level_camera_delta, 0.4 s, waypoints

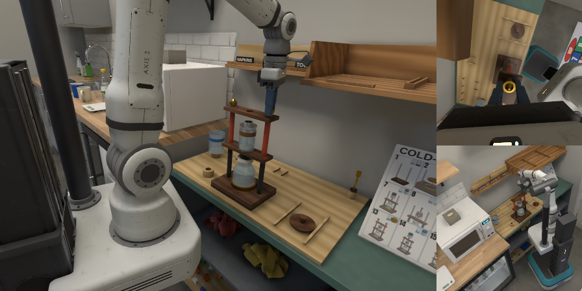R 164 173 694, 1 100 0, -45 0 -89, 26. Base. Camera 520, 1 40 92, 100 -4 0

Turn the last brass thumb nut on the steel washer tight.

R499500502501598499496 B500500500
